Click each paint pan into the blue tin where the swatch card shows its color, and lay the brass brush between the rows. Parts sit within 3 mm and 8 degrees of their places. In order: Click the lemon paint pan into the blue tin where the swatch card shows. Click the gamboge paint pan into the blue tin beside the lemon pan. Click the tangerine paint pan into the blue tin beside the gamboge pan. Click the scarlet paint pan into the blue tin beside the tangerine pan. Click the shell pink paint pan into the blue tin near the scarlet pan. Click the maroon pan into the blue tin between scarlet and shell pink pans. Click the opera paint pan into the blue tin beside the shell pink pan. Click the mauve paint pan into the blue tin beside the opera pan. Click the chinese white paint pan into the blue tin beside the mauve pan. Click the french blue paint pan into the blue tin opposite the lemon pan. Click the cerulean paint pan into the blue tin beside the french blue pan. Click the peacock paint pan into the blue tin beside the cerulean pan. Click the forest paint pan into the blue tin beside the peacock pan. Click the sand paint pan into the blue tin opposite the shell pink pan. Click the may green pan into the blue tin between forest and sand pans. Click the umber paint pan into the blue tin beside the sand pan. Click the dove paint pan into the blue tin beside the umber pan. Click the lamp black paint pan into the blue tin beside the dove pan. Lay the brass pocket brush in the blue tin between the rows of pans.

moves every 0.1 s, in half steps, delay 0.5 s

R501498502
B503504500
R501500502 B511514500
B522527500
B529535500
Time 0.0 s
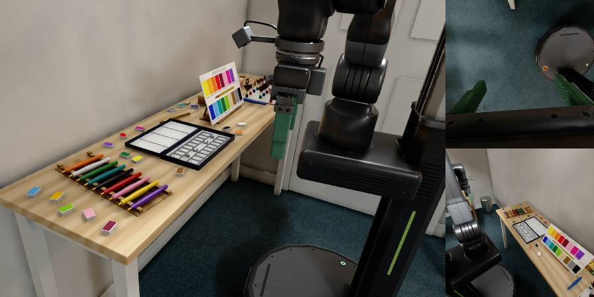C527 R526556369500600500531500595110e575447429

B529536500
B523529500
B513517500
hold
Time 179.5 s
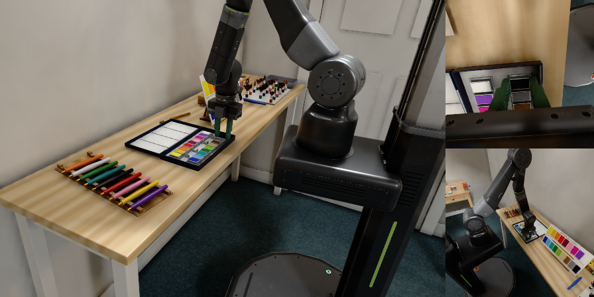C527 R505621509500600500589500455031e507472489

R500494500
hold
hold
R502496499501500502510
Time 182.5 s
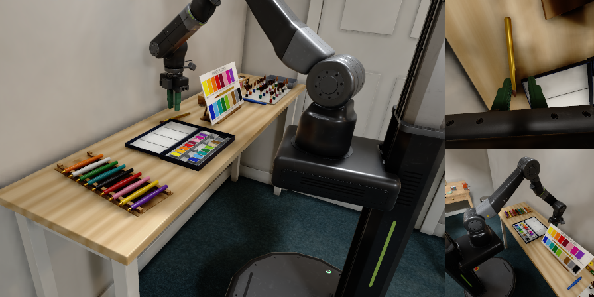C527 R457612547500600500576500435026e499487498

hold
hold
R502510499
R504522499
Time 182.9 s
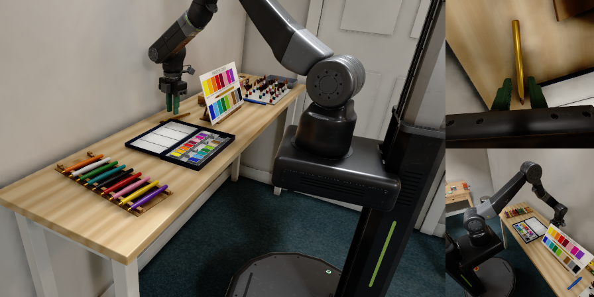C527 R456616549500600500576500435026e497490500

R504526499
R501520497
R499514498
R501508497
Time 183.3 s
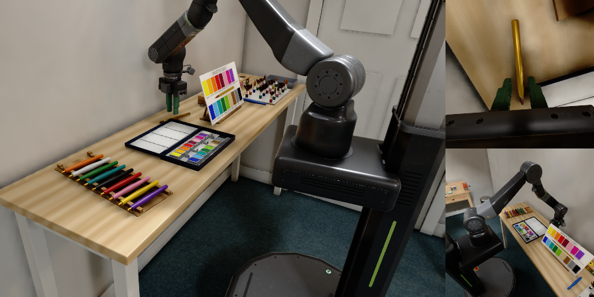C527 R456616549500600500576500435026e497490500

R502504499
hold
hold
R501496497500502500474
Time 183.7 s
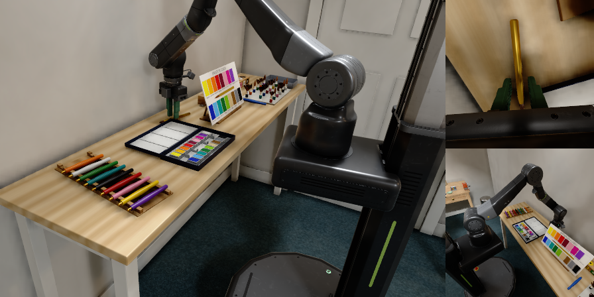C527 R456621549500600500576500435026e496493501

hold
R501498497
hold
hold
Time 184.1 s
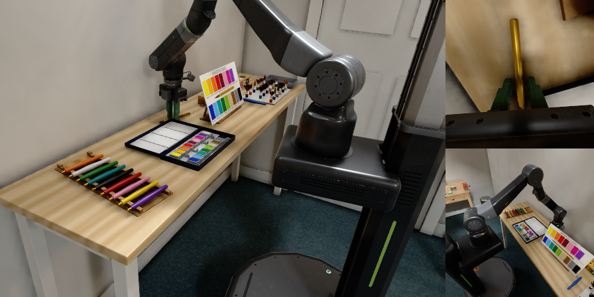C527 R456623549500600500576500435026e495494502

hold
hold
hold
R501482497
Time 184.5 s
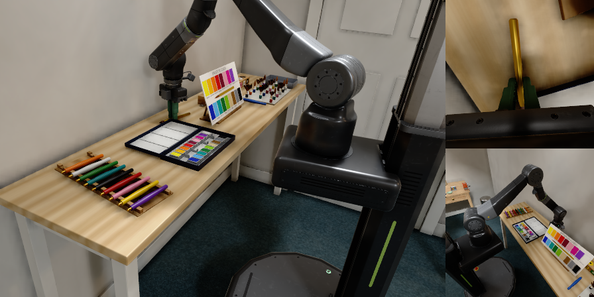C527 R456622549500600500575500434011e495494502

R503462495500498500500
R511442476502494499500
R523434453500492500500
R535446429500490500500
R540468412500490500500
R544488405500490500500
R544494405500490500500
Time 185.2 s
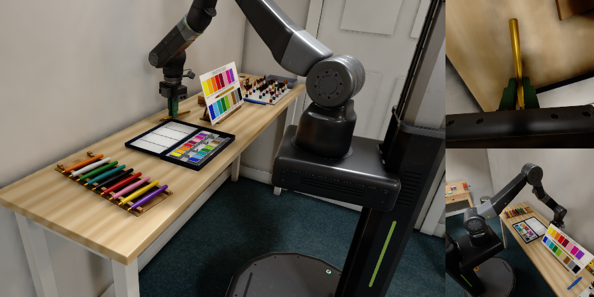C527 R457619549500600500575500434010e497492501

R546498404500490500500
R546498404500490500500
R546500406499490498500
R545502407497490499500
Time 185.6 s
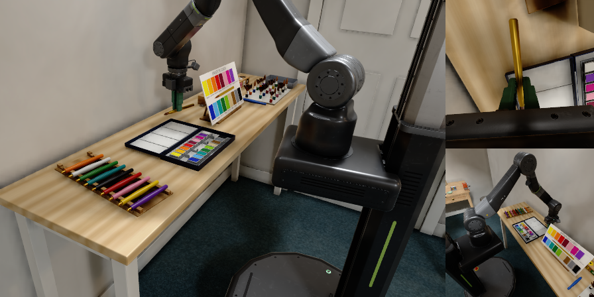C527 R463609535500600500580500440010e502478491

R545506407498490501500
R543512409500490500500
R537522424500492500500
R528530441500494500500
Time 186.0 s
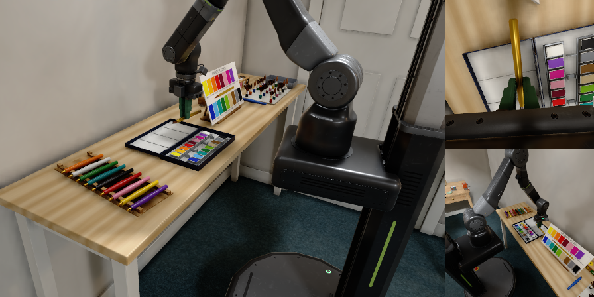C527 R472608515500600501584501446010e505470480

R517530467498496501500
R509522487498496501500
R503512497
hold
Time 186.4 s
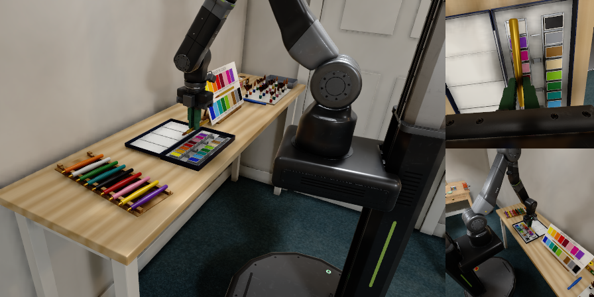C527 R482610495500600500588500452010e506465470

hold
hold
R503506501
R504514501
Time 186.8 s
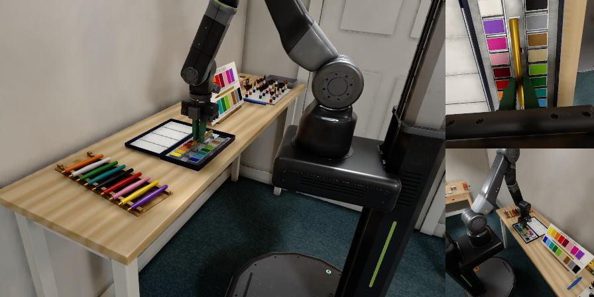C527 R486616487500600500590500456010e502468466

R503516501
R502512499
R502506499
R502502499
hold
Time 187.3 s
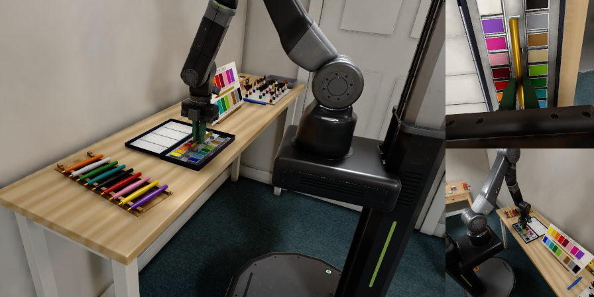C527 R486617487500600500590500456010e501469467

hold
R502500499500502500510
R502500499500500500509
hold
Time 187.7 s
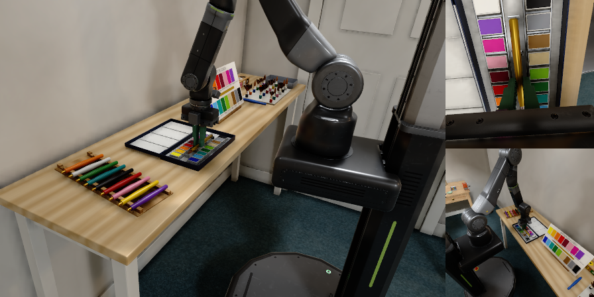C527 R486619487500600500590500456010e499471467

hold
R502494499
R502480499
R502460499500502500540
R503428497500502500540
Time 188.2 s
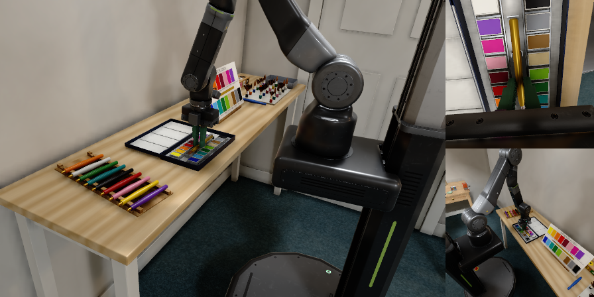C527 R486620487500600500590500455020e498472467

R505404494500500500540
R508396485500498500540
R513404475500500500540
R520434456500500500540
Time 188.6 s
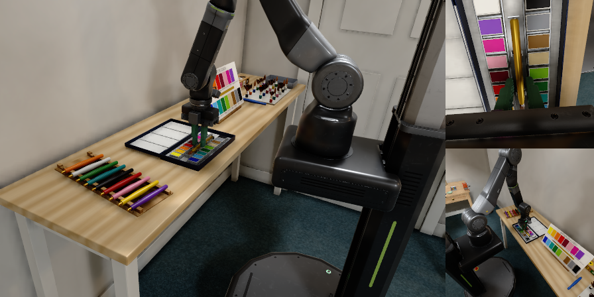C527 R486619487500600500590500456019e500470467

R527468446500500500540
R523490451500500500540
R515498468500500500540
R508500485500500500527
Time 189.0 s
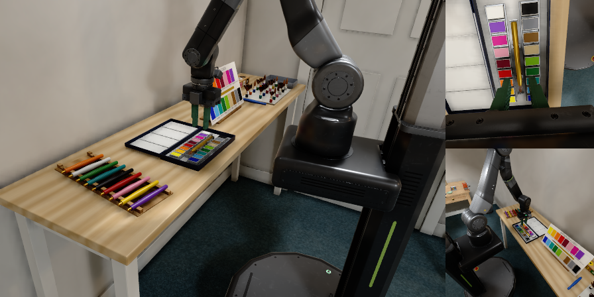C527 R487600486500600500590500456039e516457462

hold
hold
hold
hold
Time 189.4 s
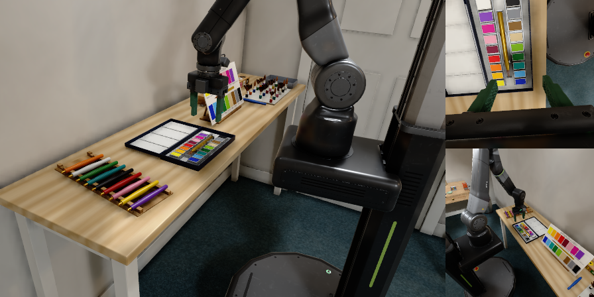C527 R491591476499600500590501456083e528450454

hold
hold
R501500502
hold
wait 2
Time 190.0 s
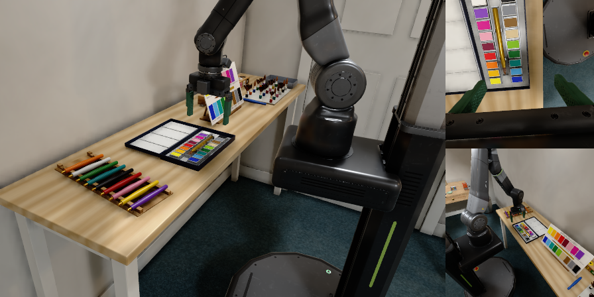C527 R492591474500600500590501456110e528450453

hold
hold
hold
hold
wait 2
